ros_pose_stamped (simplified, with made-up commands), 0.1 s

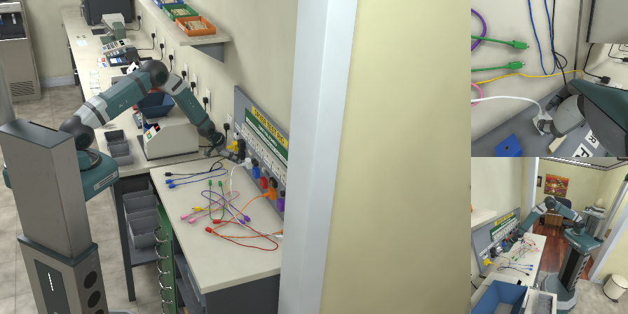R 673 -266 920, 31 -75 -58, 57 63 -52, 12, tips 15 28 124, 16 66 125, 6 43 72. Base. Camera -946 -1194 2007, 75 44 -50, 50 -86 0
pose: {position: {x: 0.6730, y: -0.2665, z: 0.9203}, orientation: {x: 0.217, y: 0.862, z: -0.369, w: 0.270}}
gripper: {position: 0.0121}
thumb: {thumb_x: 0.0154, thumb_y: 0.0275, thumb_z: 0.1238}
index: {index_x: 0.0156, index_y: 0.0664, index_z: 0.1253}
middle: {middle_x: 0.0063, middle_y: 0.0428, middle_z: 0.0721}
base: {forward: 0.0000, left: 0.0000, turn_left: 0.000}

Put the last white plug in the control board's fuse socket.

pose: {position: {x: 0.6399, y: -0.2851, z: 0.9301}, orientation: {x: 0.265, y: 0.851, z: -0.366, w: 0.267}}
gripper: {position: 0.0124}
thumb: {thumb_x: 0.0153, thumb_y: 0.0273, thumb_z: 0.1238}
index: {index_x: 0.0156, index_y: 0.0659, index_z: 0.1252}
middle: {middle_x: 0.0063, middle_y: 0.0438, middle_z: 0.0741}
